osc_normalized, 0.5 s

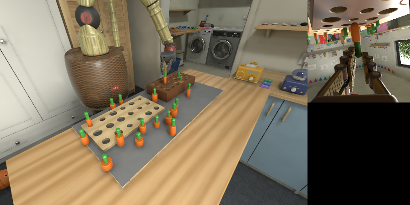R 440 203 148, 56 -80 -21, 83 54 12, 14. Camera 933 -354 419, -61 57 -55, 69 72 -2

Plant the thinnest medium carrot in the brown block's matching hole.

[0.002, -0.003, -0.074, 0.000, 0.000, 0.000, 1.00]
